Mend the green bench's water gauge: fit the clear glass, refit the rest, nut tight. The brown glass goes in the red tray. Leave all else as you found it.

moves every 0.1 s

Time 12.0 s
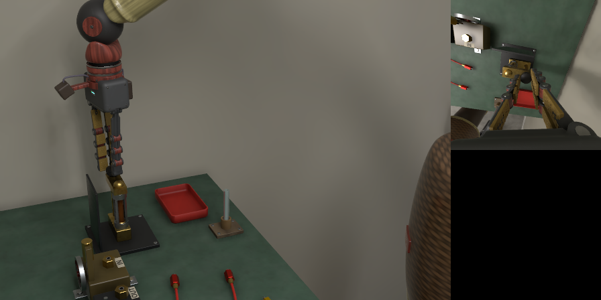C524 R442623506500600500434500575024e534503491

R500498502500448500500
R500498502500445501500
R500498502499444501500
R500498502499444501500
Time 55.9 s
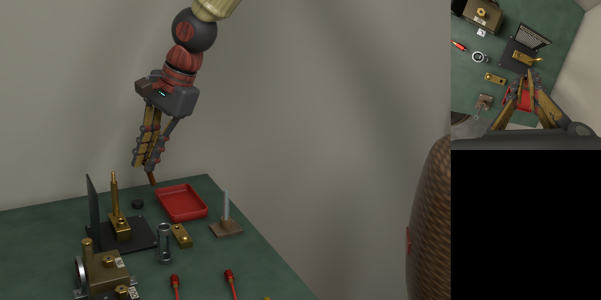C524 R460622507466594503425471559011e554479491

R512500511515490494500
R512501511515489494500
R512502511515489494500
R512501510514490494500
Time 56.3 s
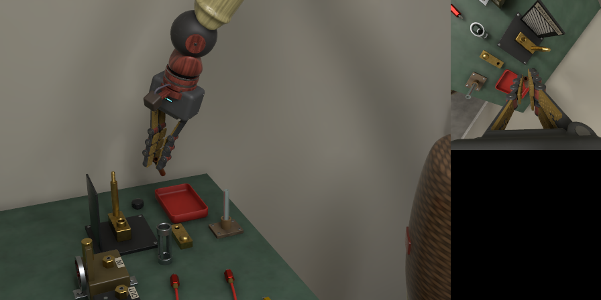C524 R464623512472594518414467539011e553479488

R511500510514490494500
R512501511515490494500
R511501511515490494500
R511501510515490494500
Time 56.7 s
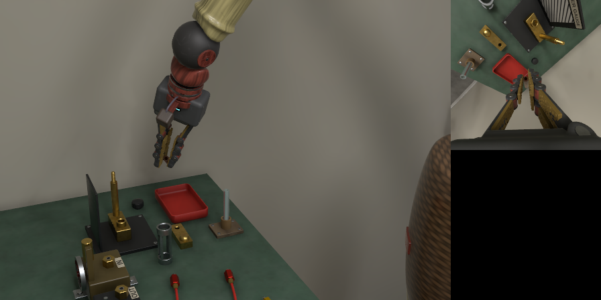C524 R469624516476591534407469519011e553480484

R511500510514489494500
R512501510514489494500
R512504511514490494500
R510511510513491495500e485514494
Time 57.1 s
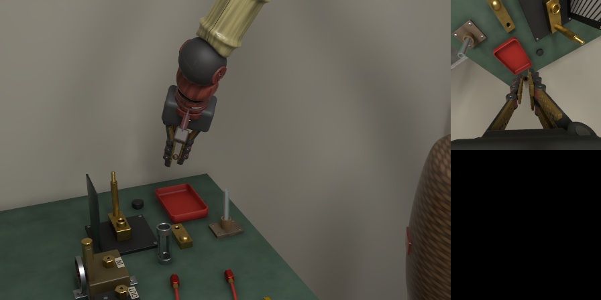C524 R473625519478586547403475500011e552483481

R507523506509494497500
R504535503505496498500
R503534502
R502524501
